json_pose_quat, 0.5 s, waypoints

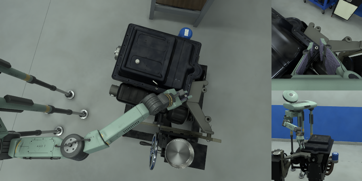R 510 833 970, 22 74 -63, 97 -19 11, 18. Camera 476 552 1885, -14 9 -99, 56 83 0
{"arm": {"position": [0.510, 0.833, 0.970], "rotation": [0.232, -0.683, -0.591, -0.360], "gripper": 0.018}}

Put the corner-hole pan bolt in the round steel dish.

{"arm": {"position": [0.510, 0.833, 0.967]}}
